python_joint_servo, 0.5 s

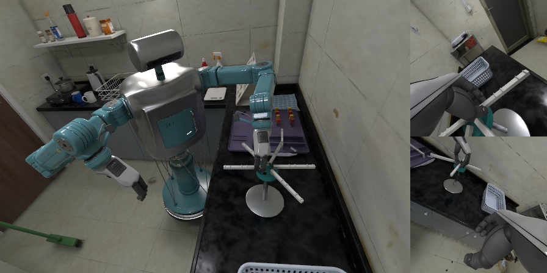R joints 101 61 -59 102 93 -97 13, 489 -309 312, -24 -9 -97, 84 47 -26, 52, tips 15 14 124, 21 80 125, 4 80 125. L joints 110 34 -94 88 85 -54 24, 618 92 229, 0 -6 -100, -82 57 -3, 6, tips 15 -36 125, 24 -56 126, 6 -58 126. Torso joints 225. Base. Camera 939 -264 766, -69 36 -62, 55 82 -14
right.servo_j([1.759, 1.072, -1.037, 1.777, 1.629, -1.699, 0.221])
right.gripper.move(0.052)
right.move_thumb(0.015, 0.014, 0.124)
right.move_index(0.021, 0.080, 0.125)
right.move_middle(0.004, 0.080, 0.125)
left.servo_j([1.914, 0.594, -1.636, 1.539, 1.483, -0.934, 0.413])
left.gripper.move(0.006)
left.move_thumb(0.015, -0.036, 0.125)
left.move_index(0.024, -0.056, 0.126)
left.move_middle(0.006, -0.058, 0.126)
torso.move(0.225)
base.move(0.000, 0.000, 0.000)

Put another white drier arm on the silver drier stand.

left.servo_j([1.927, 0.592, -1.625, 1.532, 1.498, -0.954, 0.404])
left.gripper.move(0.013)
left.move_thumb(0.015, -0.031, 0.125)
left.move_index(0.023, -0.063, 0.126)
left.move_middle(0.007, -0.063, 0.126)
